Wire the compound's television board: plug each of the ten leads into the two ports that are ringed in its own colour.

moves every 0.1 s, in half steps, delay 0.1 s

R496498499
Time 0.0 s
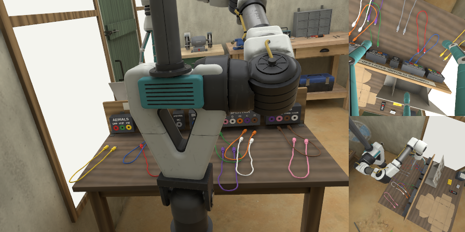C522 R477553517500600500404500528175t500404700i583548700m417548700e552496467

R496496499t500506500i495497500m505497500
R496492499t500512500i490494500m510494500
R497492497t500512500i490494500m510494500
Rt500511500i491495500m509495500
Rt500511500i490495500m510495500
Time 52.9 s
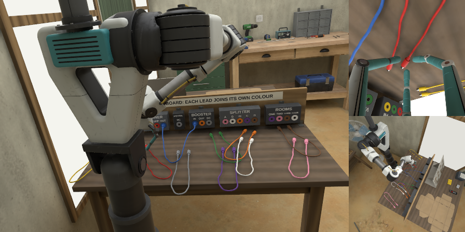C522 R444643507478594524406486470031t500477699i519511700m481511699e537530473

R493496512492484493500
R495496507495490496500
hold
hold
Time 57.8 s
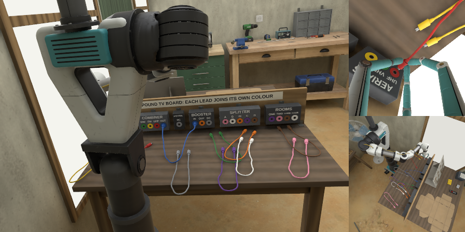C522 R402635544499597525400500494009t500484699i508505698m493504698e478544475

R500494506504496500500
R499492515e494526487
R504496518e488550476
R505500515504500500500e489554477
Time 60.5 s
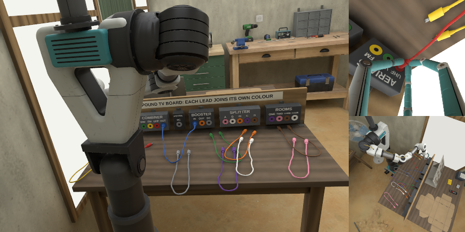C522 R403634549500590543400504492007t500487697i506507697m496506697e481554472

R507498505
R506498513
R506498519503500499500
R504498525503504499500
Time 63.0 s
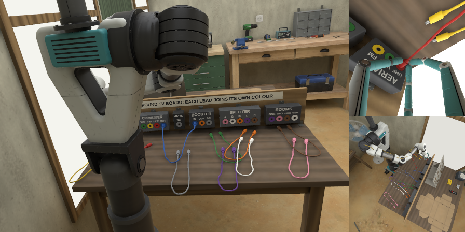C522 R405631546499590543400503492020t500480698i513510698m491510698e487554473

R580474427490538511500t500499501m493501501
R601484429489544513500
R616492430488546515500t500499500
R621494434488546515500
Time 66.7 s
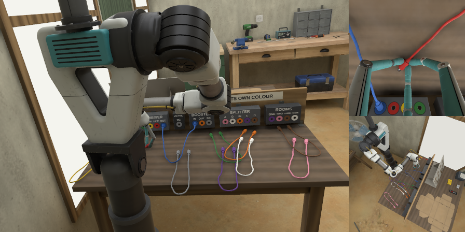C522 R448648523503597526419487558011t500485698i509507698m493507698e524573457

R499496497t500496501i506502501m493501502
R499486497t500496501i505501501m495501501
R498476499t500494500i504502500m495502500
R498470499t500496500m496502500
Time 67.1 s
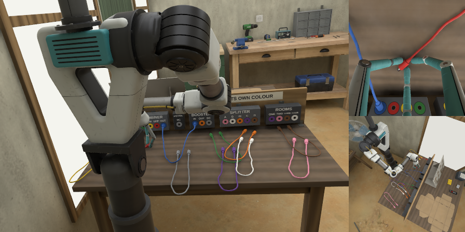C522 R448647522503597526419487558022t500482699i515510699m486508700e524573457

R498470499i502501500m496502500
R496478499t500500501
Ri502500501m498501500
hold
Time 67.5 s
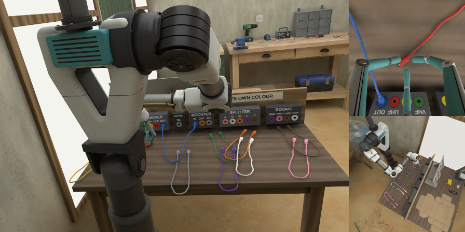C522 R448643523503597526419487558030t500478699i518511699m482511700e525572458

hold
hold
R500508500501502498500
R500520500501504498500
R500528500e494504498
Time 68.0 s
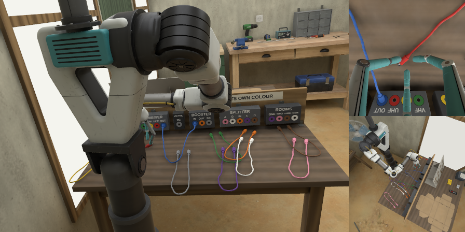C522 R448643523503597526419487558031t500478700i519511700m481511700e525572458

R498528499t500503500i497499500m503498500
R498518499t500505500i495498500m504497500
R498512499t500505500m504497500
Rt500505500i496497500m505497500
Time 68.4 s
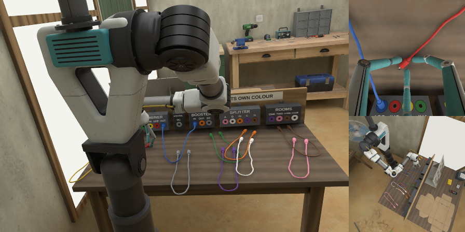C522 R448647523504597526420487559024t500482699i516510699m484509700e524573458

R499504497t500505500i496497500m505498500
Rt500505500i496497500m505498500
Rt500501500i499499500m501499500
Rt500508497i491493496m509493496
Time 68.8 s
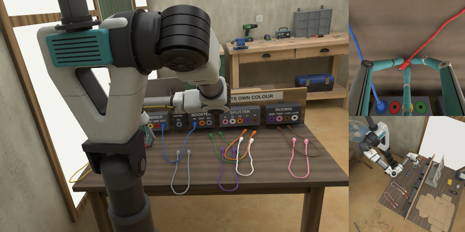C522 R448647523504596526420487559017t500485700i513509700m488508700e524573458

Rt500515494i482488492m518488491
R496504499t500519492i477485489m523485488
Rt500519493i481486491m519485491
R498500499i482485491m512485493
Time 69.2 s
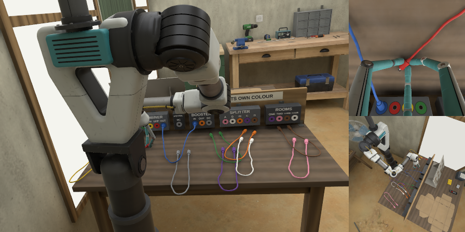C522 R448648523504596526420487559009t500487699i509508698m495507697e524573458

R499484497500498500500m510484494
R499464497499494497500i483485491m509483494
R503442499500482496500t500515495i487487493m506485496
R505428498500470494500t500513496i492489496m502487498
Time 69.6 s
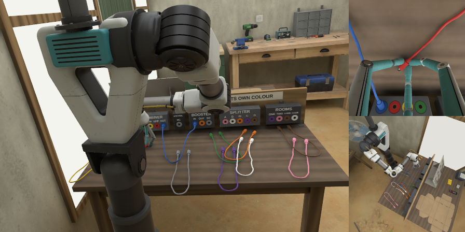C522 R448645523504597526419488558008t500486699i508507698m495506697e525571459

R507420498501460492500i493489496
R510418502499454491500t500516494i494489496
R515428512499450491500t500517494
R520442522499450491500
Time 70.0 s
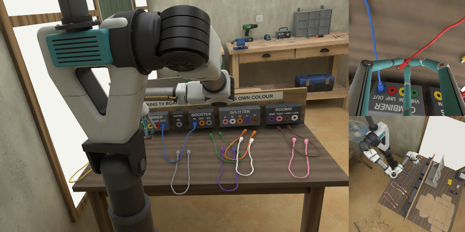C522 R449635523502596527410490543009t500485699i507506698m494505698e528566461

R528466538499450491500
R533486549499450491500i495488496m502488497
R531512548499452491500
R527528542499458491500e514474509
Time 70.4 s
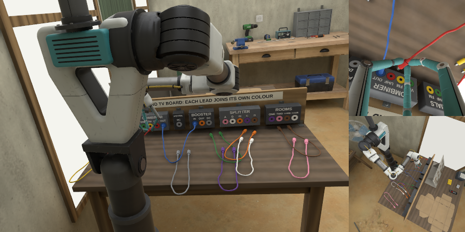C522 R453628528500596526402495517009t500485699i507506698m494505698e533559464

R521534536501466492500i496488496
R516530532500474494500
R510520531500482496500i496487496m501489498
R506510530
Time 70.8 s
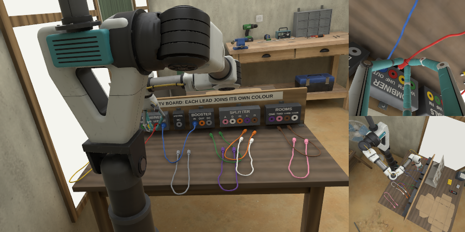C522 R457633534499597526400499497009t500485699i508506698m494505698e535555465

hold
R500500511
R497498503502500501500
hold
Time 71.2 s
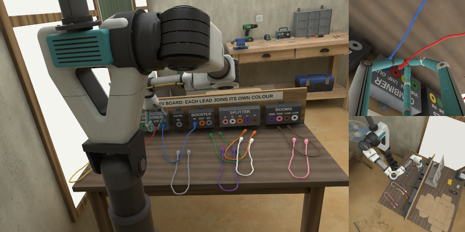C522 R458634538499597525400500492009t500485699i508506698m493505698e533554466

hold
hold
R497500503502496501500
R497498508503494499500
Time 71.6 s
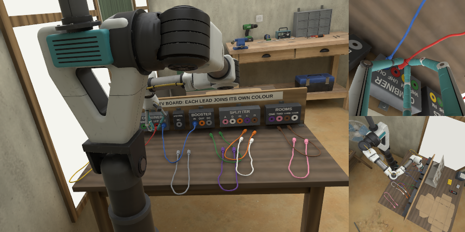C522 R458634538498596526400500492009t500485699i508506698m493505698e534555466

R499498515503494499500
R499498519503496499500
R500498517504498500500
R500498513509498499500
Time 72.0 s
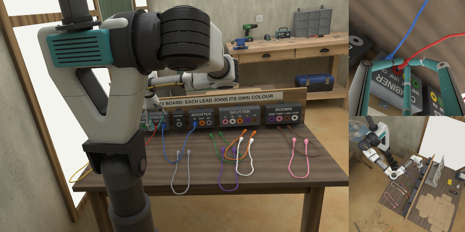C522 R458634540498596527401500490009t500485699i508506698m493505698e533554467

R499498508518500498500
R499498504525500496500
R499498504525500496500t500518493i494487496m501488497
R499496504522500498500t500520492i492485494m504486496
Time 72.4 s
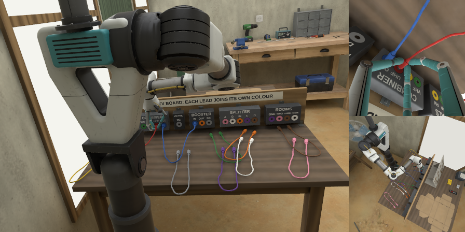C522 R458634542498594535401502490009t500485699i509506698m494505698e534555466

Rt500522491i490483493m506484495
Ri488482493
Rm506483495
Ri489482493
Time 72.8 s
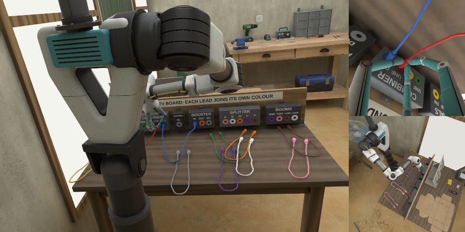C522 R458634542499591542401504490009t500485698i509506698m494505698e535557464

hold
R499496504
R498496506t500529488i485480490m509481492
R500496513500504500500t500532486i480478488m513478490
R499494519500508500500t501530487i480477487m514477489
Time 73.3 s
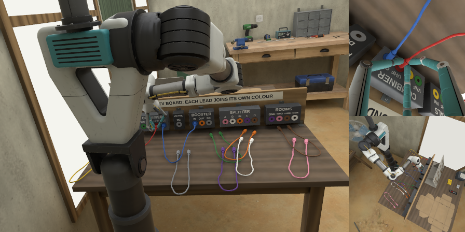C522 R458634542499591542401504490009t500485698i509506698m494505698e535557464

R499494525500510500500t501529488
R498492527500508500500m513476489
R499494525
hold
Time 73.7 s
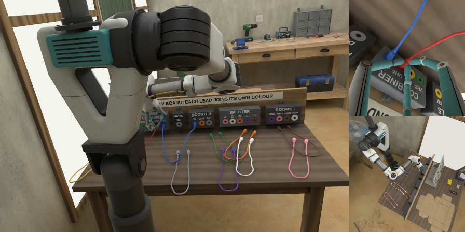C522 R458634544500591541400503494008t500486698i509506698m495505698e533557465

R500496506503502499500t501529488m510476490
R500498496
R500498494
R500498494
